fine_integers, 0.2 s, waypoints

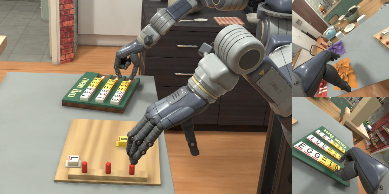R 409 -276 66, 2 -1 -100, 95 -32 2, 13, tips 16 27 124, 15 67 125, 7 44 74, -10 40 66, -21 39 59. L 428 548 249, 0 0 -100, -100 0 0, 96, tips 15 12 123, 21 -106 124, 4 -106 125, -13 -107 122, -28 -104 102. Base. Camera 596 1319 716, -15 -90 -41, -99 14 5
40873,-27587,6588,25413,18193,173,1342,1559,2683,12409,1539,6663,12497,668,4386,7411,-983,4041,6557,-2114,3900,5939,42804,54823,24874,22209,-22198,-20,9600,1507,1199,12309,2109,-10566,12423,400,-10620,12530,-1253,-10690,12154,-2814,-10437,10222,0,0,0

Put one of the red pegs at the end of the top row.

41638,-24953,8352,24932,18855,165,730,1559,2883,12409,1539,6463,12497,568,4386,7411,-983,4041,6657,-2014,3900,5939,42807,54821,24869,22204,-22194,-13,9600,1507,1199,12309,2109,-10566,12423,399,-10620,12530,-1253,-10690,12154,-2814,-10437,10222,-13,-11,2
